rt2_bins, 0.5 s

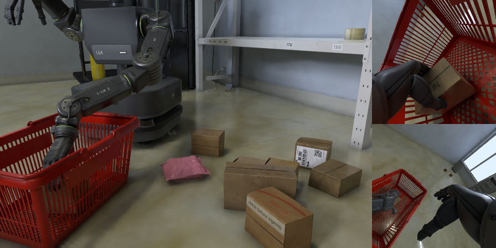R 543 9 516, 0 0 -100, 100 0 0, 81, tips 13 -10 103, 18 89 104, 3 90 105, -11 90 102, -24 88 86. L 679 164 95, 3 26 -97, -100 4 -2, 65, tips 12 -2 104, 18 -79 105, 4 -80 105, -10 -80 102, -24 -83 88. Camera 1260 734 483, -90 -32 -30, -33 94 -2

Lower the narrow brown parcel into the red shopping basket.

0 128 128 128 128 128 128 0 128 128 128 128 128 128 128 128 128 128 128 128 128 128 128 126 128 139 128 128 128 31 129 150 129 128 118 127 128 121 128 128 122 128 127 125 126
